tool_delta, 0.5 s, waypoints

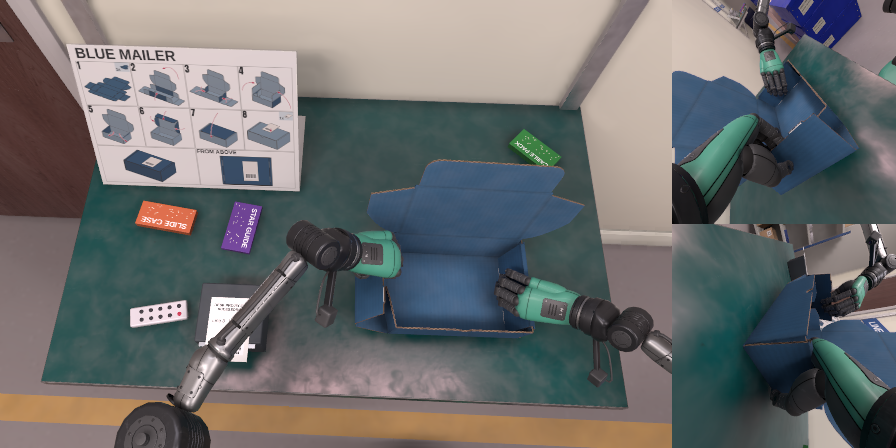R 341 1042 317, -13 78 61, -99 -16 0, 31, tips 15 24 124, 21 70 125, 4 69 125, -13 70 122, -28 72 109. L 67 947 327, -1 98 21, -100 -1 0, 3, tips 13 -34 124, 21 -51 123, 4 -54 123, -12 -57 121, -28 -65 110. Base. Camera 1848, 0 91 40, 100 0 0

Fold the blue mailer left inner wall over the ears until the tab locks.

R506497510501498500499t500500500i500500500m500500500r500500499l500500500 L498461487502500500498t500501499i500499500m500499500r500498500l500499500 B500500500
